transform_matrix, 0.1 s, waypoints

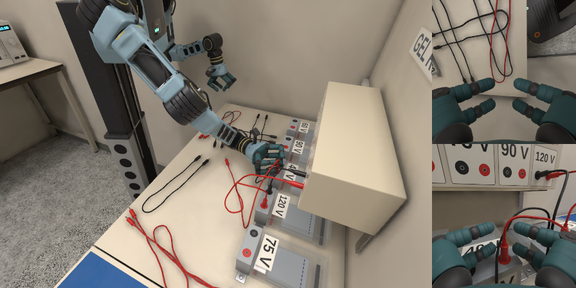R 537 -300 99, 71 -70 7, -70 -72 0, 25, tips 19 -20 109, 19 20 109, -19 20 109, -19 -20 109. L 332 165 131, 22 -10 -97, -84 48 -24, 24, tips 19 20 109, 19 -20 109, -19 -20 109, -19 21 109. Base. Camera 367 -795 580, -6 78 -63, 100 7 -2
right matrix: -0.054 -0.698 0.714 0.537 0.050 -0.716 -0.696 -0.300 0.997 -0.002 0.074 0.099; gripper: 0.025; thumb: 0.019 -0.020 0.109; index: 0.019 0.020 0.109; middle: -0.019 0.020 0.109; ring: -0.019 -0.020 0.109
left matrix: -0.491 -0.844 0.216 0.332 -0.871 0.481 -0.101 0.165 -0.018 -0.238 -0.971 0.131; gripper: 0.024; thumb: 0.019 0.020 0.109; index: 0.019 -0.020 0.109; middle: -0.019 -0.020 0.109; ring: -0.019 0.021 0.109
base: 0.000 0.000 0.000

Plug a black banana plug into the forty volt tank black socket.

right matrix: -0.054 -0.698 0.714 0.537 0.050 -0.716 -0.696 -0.299 0.997 -0.002 0.074 0.099; middle: -0.019 0.021 0.109
left matrix: -0.491 -0.844 0.214 0.333 -0.871 0.481 -0.103 0.165 -0.016 -0.237 -0.971 0.131; ring: -0.019 0.020 0.109
